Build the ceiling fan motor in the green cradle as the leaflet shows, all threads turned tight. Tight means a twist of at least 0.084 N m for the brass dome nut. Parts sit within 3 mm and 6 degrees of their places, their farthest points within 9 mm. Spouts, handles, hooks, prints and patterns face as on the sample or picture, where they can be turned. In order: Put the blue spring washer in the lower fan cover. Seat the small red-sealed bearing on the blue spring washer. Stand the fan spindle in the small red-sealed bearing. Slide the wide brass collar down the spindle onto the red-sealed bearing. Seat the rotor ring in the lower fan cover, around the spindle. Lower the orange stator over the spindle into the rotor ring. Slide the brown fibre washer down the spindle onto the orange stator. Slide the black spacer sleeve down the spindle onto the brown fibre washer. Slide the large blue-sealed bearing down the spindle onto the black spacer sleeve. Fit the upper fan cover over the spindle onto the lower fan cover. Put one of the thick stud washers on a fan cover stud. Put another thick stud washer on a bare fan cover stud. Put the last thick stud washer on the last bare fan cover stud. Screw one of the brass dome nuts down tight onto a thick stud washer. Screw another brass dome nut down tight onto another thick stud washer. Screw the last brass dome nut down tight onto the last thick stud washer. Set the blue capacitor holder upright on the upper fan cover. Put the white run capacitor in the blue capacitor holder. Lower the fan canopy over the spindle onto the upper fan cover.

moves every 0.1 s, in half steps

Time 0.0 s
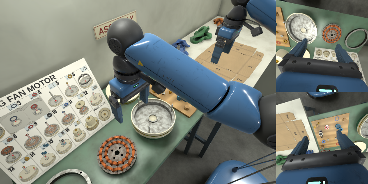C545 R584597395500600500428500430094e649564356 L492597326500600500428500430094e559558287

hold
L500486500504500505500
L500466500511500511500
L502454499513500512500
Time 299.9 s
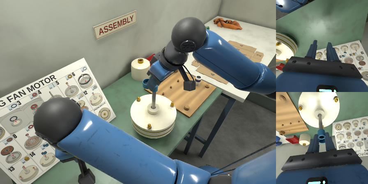C545 R509595352471591529430500429023e598579334 L462613297496599514404500473034e535581261

R502480499
R502490499
hold
hold
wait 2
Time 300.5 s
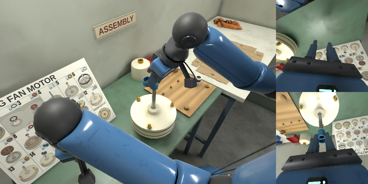C545 R509593352471591529430500429023e597578334 L462613297496599514404500473034e535581261

R499508498
R499516498
R500518500
R501514502
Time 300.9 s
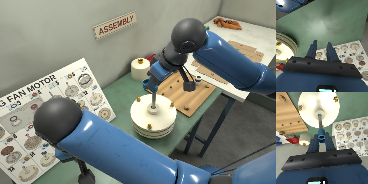C545 R509596352471591529430500429023e598578333 L462613297496599514404500473034e535581261

R500508500
hold
hold
R500494500
R500484500
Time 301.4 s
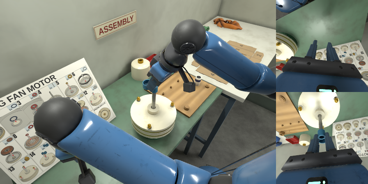C545 R509596352471591529430500429023e598579333 L462613297496599514404500473034e535581261

R500478500
R502482499
R502490499
hold
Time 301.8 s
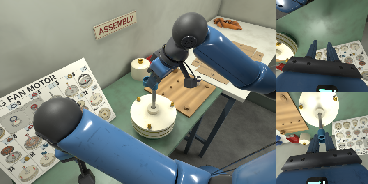C545 R509593352471591529430500429023e596578334 L462613297496599514404500473034e534581261

hold
hold
hold
R500508500
R500518500502500499500
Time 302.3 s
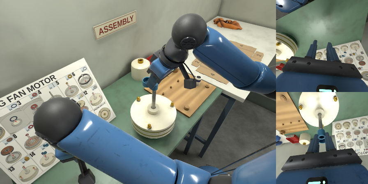C545 R509594352471591529430501429023e597578334 L462613297496599514404500473034e535581261

R500520500
R502514499
R502508499
hold
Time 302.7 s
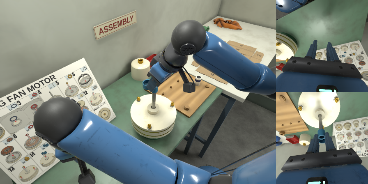C545 R509596352471591530430501429023e598579333 L462613297496599514404500473034e535581261

hold
R500522500497500499500
R501542502
R501556502
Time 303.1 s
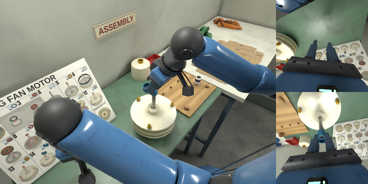C545 R509600352471591529430501429023e599579333 L462613297496599514404500473034e535581261

R500564500
R500570500
R500570500
R500560500
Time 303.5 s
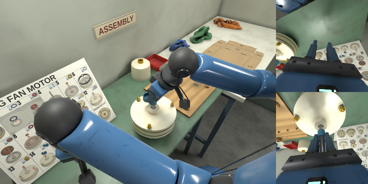C545 R509613352471591529430501429023e603580333 L462613297496599514404500473034e535581261

R500548500
R503534501
R504526500
hold
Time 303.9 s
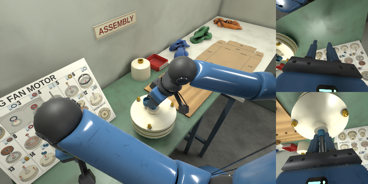C545 R509620352470591529430500429023e605580333 L462613297496599514404500473034e535581261

hold
hold
R503508501499500498500
R501500502500500500513
hold
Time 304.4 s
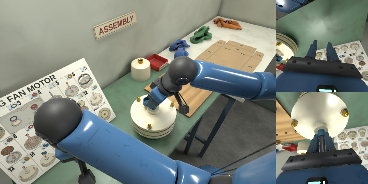C545 R509620352470591530430500429023e606581333 L462613297496599514404500473034e535581261

hold
hold
hold
R500498500
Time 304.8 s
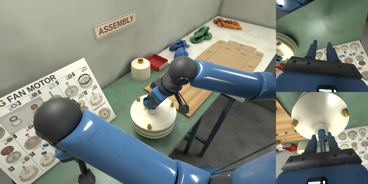C545 R509620352470591530430500429036e606581333 L462613297496599514404500473034e534581261

R503496497
R513484484
R528472472
R542466469
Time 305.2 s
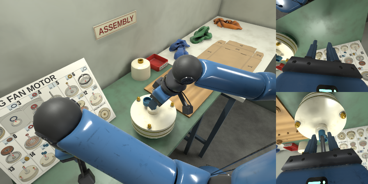C545 R512616349470591530430500429036e608581333 L462613297496599514404500473034e534581261

R552466474499500498505
R563482502496500495500
R572500533493500494500
R575514557493498492500
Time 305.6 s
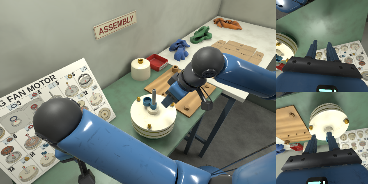C545 R524612348472592528430500428036e619582333 L462613297496599514404500473034e534581261

R573522569493498492500
R569528575493498492500
R567530575493498492500
R566528578493500492500
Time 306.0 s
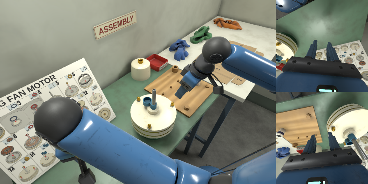C545 R542618366477595521432499427041e629582331 L462613297496599514404500473034e534581261

R564528579492500490500
R561526582495500491500
R561524584495502491500
R562522586495502491500
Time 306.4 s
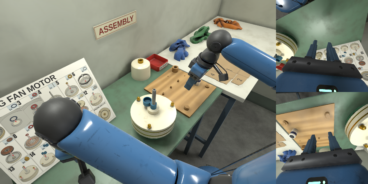C545 R556624383483597515431499427041e629582329 L462613297496599514404500473034e534581261

R560522586495502491500
R558522585495502493500
R557522583495502493500
R553522578495502493500
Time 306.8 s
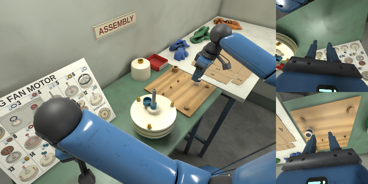C545 R567628400487599511431499428041e624582333 L462613297496599514404500473034e535581261

R545524569497502493500
R530524544
R514520520499500498500
R503510507499500498500
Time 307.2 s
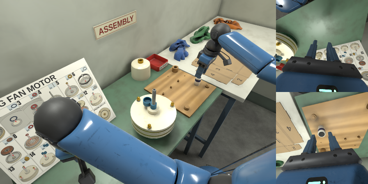C545 R576634412491599508430499429041e621582338 L462613297496599514404500473034e535581261

hold
R499500498
hold
hold
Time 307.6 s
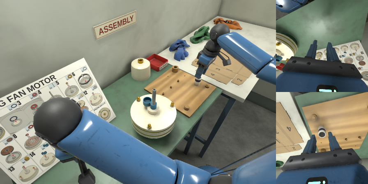C545 R576635412491599508430500429041e620582338 L462613297496599514404500473034e535581261

hold
R498514501
R498528501
R498534501
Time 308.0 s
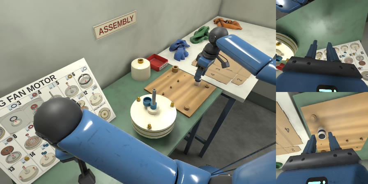C545 R575639412491599508430500429041e620582338 L462613297496599514404500473034e535581261

R500536500
R500530500
R500520500
R500508500
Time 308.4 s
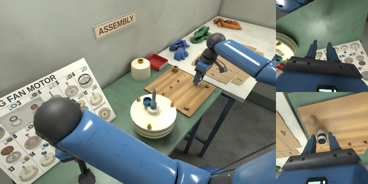C545 R575644412491599508430500429041e620582338 L462613297496599514404500473034e535581261

hold
R502500499502500499460
R500500500502500499460
R500498500500500500460
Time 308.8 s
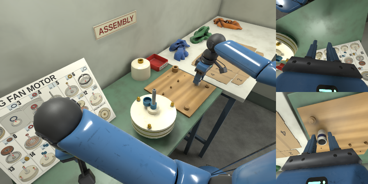C545 R575645412492599509430501429032e620582338 L462613297496599514404500473034e535581261

R500498500500500500461
hold
hold
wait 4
R497486499
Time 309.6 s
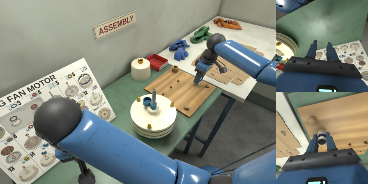C545 R575644412492599509430501429028e620582338 L462613297496599514404500473034e535581261

R492474495
R471468481
R449464466
R431460458
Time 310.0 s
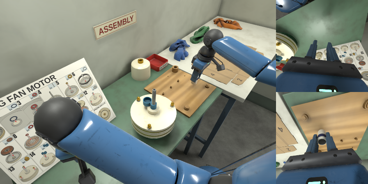C545 R567637407492599509430501429028e620582338 L462613297496599514404500473034e535581261

R422458452
R420460451
R419460449
R419460449
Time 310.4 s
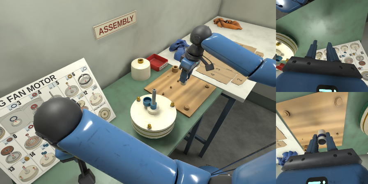C545 R549628396492599509430501429028e616582340 L462613297496599514404500473034e535581261

R420460451
R418460452
R418460452
R420460451
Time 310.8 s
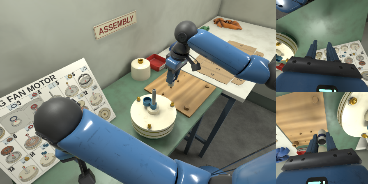C545 R531619385492599509430501429028e606580343 L462613297496599514404500473034e535581261

R419460449
R420460447
R425462443
R430464434
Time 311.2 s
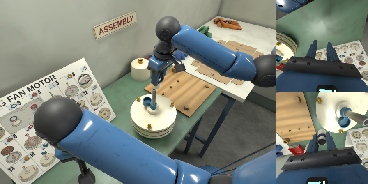C545 R514611373492599509430501429028e593576344 L462613297496599514404500473034e535581261

R441466428
R455474427
R471484434
R486500456
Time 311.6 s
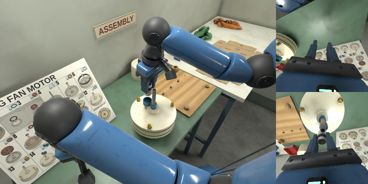C545 R505606358492599509430501429028e585573340 L462613297496599514404500473034e535581261

R497512480
R500512496
hold
hold
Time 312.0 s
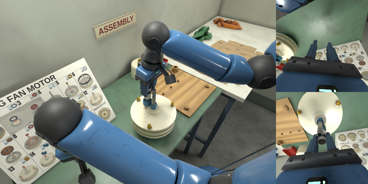C545 R505608357492599509430501429028e585573339 L462613297496599514404500473034e535581261

hold
hold
R502512499
R502524499501500502500
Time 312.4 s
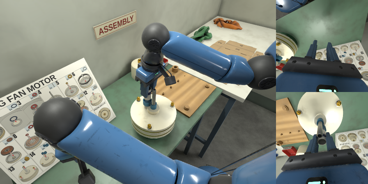C545 R505610356492599509430501429028e585574339 L462613297496599514404500473034e535581261

R502524499
R500518500
R502520499
R504524500
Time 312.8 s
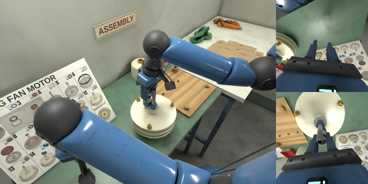C545 R505614356491599509430500429028e587574339 L462613297496599514404500473034e535581261

R504528500
R505530502
R505522502
hold
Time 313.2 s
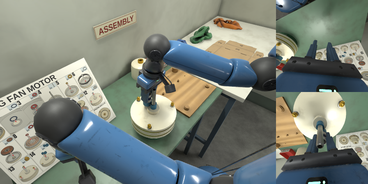C545 R505616356490599509430500429028e588575339 L462613297496599514404500473034e535581261

hold
hold
R503508501
R503500501500500500514
hold
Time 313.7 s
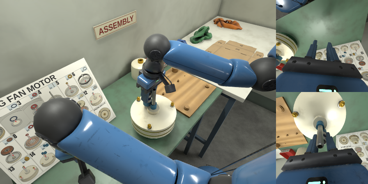C545 R505616356490599509430499429028e588575339 L462613297496599514404500473034e535581261

R501498502
hold
hold
R500500500
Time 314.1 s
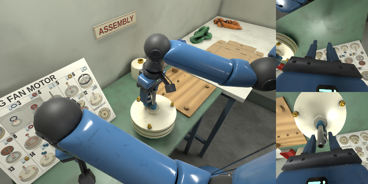C545 R505616357490599509430500429042e588575339 L462613297496599514404500473034e534581261

R500496500
R498478501
R497458503
R497454508
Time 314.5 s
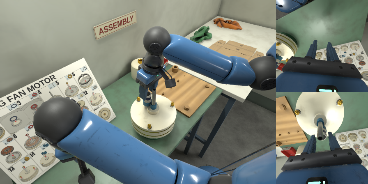C545 R505610357490599509430500429042e587574339 L462613297496599514404500473034e534581261

R495462515503500501500
R490474540507498506500
R485482568511496511500
R484490587512496515500
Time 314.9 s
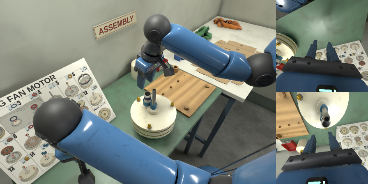C545 R502605368484598514431500427042e585573341 L462613297496599514404500473034e535581261

R483496596515496516500
R484504600515494516500
R486508599515494516500
R492514599515494516500
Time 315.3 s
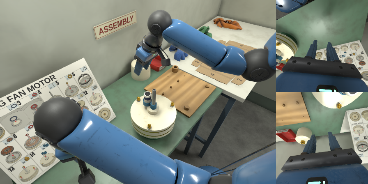C545 R499606390472593524434499424042e586573347 L462613297496599514404500473034e535581261

R494520598515494516500
R496522598515494516500
R496522598515494516500
R498522597515494518500
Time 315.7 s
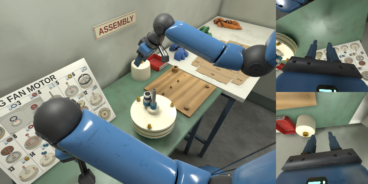C545 R498611412460586531438500421042e589573353 L462613297496599514404500473034e535581261

R498522597513494518500
R498522597513494518500
R498522597513494517500
R498524586512494515500
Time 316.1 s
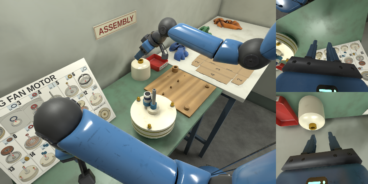C545 R497616433448577537442500419042e590571360 L462613297496599514404500473034e535581261

R500526573510496515500
R501526547506498511500
R501522521
R500512504503500501500
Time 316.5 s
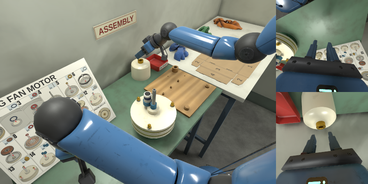C545 R498621442443572539443500418042e589569365 L462613297496599514404500473034e535581261

R499504498
hold
hold
hold
R497520499498500501500
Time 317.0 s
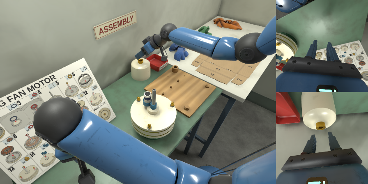C545 R497621442443572540443500418042e589569365 L462613297496599514404500473034e535581261

R497536497
R497536499
R497526499500498500500
R500512500
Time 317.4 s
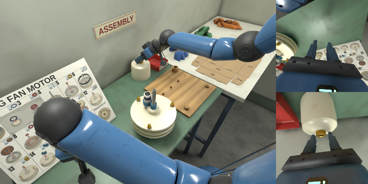C545 R497628442443572539444500417042e588568366 L462613297496599514404500473034e535581261

hold
R502500499
R502500499500500500460
R500500500500500500460
